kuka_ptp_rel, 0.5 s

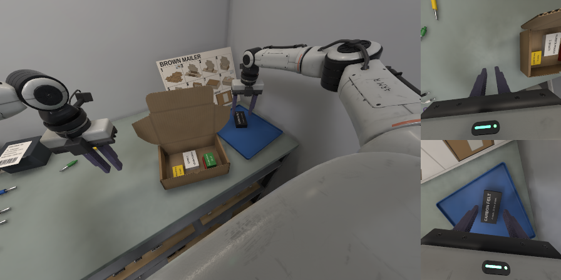R joints 96 50 -115 54 104 -74 31, 566 -483 62, 3 -2 -100, -50 -87 0, 73. L joints 103 23 -107 86 103 -79 45, 499 98 123, 0 0 -100, -27 -96 0, 24. Torso joints 398. Base. Head -31 48. Camera 137 -40 515, 57 -34 -74, -52 -86 0

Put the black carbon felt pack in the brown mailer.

R: PTP_REL {A1 -4.47, A2 -1.91, A3 -1.43, A4 -3.14, A5 2.02, A6 4.52, A7 -1.85}
L: PTP_REL {A1 -0.05, A2 0.02, A3 -0.04, A4 0.08, A5 -0.07, A6 0.09, A7 0.05}
